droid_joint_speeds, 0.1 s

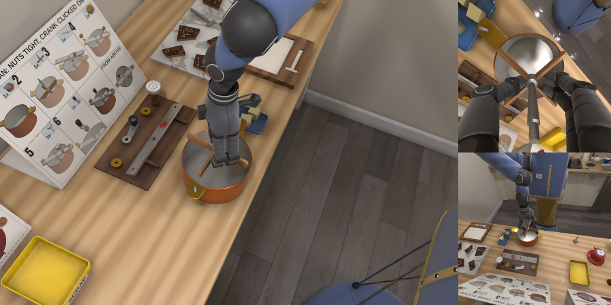R joints 122 19 -118 109 -61 24 44, 694 11 142, -2 5 -100, -72 69 5, 29, tips 0 -26 176, 15 25 178, -15 25 178. Torso joints 656. Camera 467 454 901, 22 -49 -84, -86 -50 7

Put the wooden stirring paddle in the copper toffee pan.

[-0.01, 0.01, 0.00, 0.02, 0.00, -0.02, 0.01, 0.91, 0.000, 0.000, 0.000, 0.000, 0.000, 0.000, 0.000, 0.000, 0.000, 0.001]
